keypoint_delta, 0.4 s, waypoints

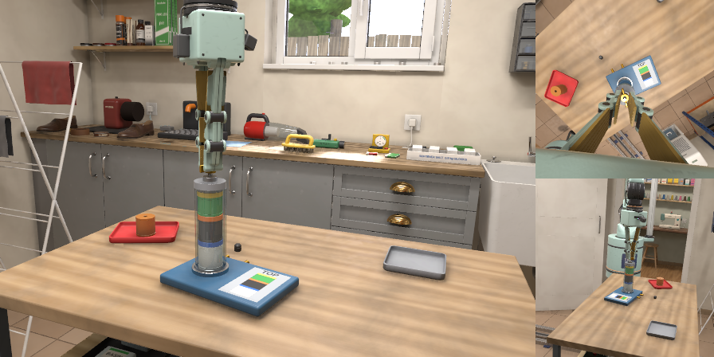R -99 132 780, 0 100 0, 43 0 -90, 18. Base. Camera 1220, 1 21 98, 100 -3 0

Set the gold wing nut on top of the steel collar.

R499503500508500484494500515 B500500500
